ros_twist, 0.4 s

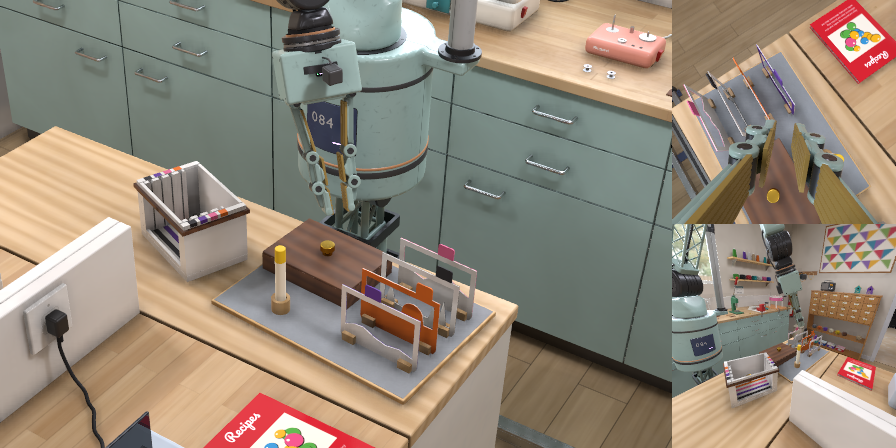R 615 318 237, 19 33 -93, 73 -68 -9, 22. Base. Camera 1878 1107 1210, -70 -44 -57, -54 84 2

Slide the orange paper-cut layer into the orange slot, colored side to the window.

twist: {linear: {x: 0.007, y: 0.126, z: -0.022}, angular: {x: 0.06, y: -0.16, z: 0.70}}
gripper: {position: 0.022}
cmd_vel: {linear: {x: 0.000, y: 0.000}, angular: {z: 0.000}}
